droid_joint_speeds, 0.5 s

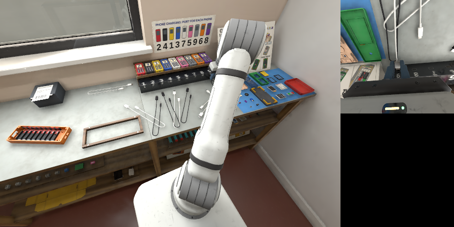R joints 43 36 85 12 47 -44, 562 -417 45, 26 -4 -96, 10 99 -1, 15. Torso joints 325. Base. Camera -6 120 572, 59 -25 -77, -39 -92 0

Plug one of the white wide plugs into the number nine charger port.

[-0.03, 0.08, -0.12, -0.02, 0.03, 0.05, 1.00, 0.000, 0.000, 0.000, 0.000]
